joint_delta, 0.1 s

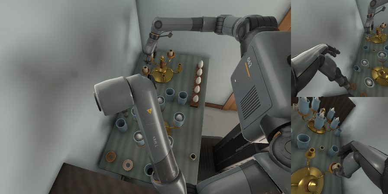R joints 0 59 1 93 91 -72 -61, 487 -441 216, 1 0 -100, 52 85 1, 46, tips 17 16 124, 26 78 125, 6 79 125, -13 42 61. L joints 53 35 -22 114 65 -96 12, 560 48 524, 0 -1 -100, -62 78 -1, 96, tips 17 13 122, 29 -106 123, 6 -107 125, -13 -40 67. Torso joints 850. Base. Camera 394 319 1018, 12 -51 -86, -99 -9 -8

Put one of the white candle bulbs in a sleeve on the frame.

R431538558549580401373506t500497500i500503499m500503500r500499505 L500500500499500500499500t500500500r500500500 B500500500
